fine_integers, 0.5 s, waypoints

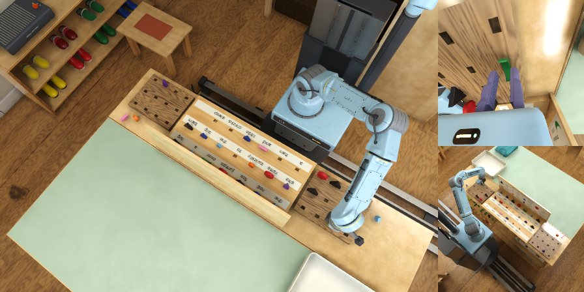R 507 351 36, 0 0 -100, 100 0 0, 22. Base. Camera 863 173 1342, -27 -26 -93, -57 82 -6
50713,35068,3584,-22129,-22225,23,2209,0,0,0

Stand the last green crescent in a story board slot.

50518,35023,1581,-22131,-22233,17,9,8,-18,1
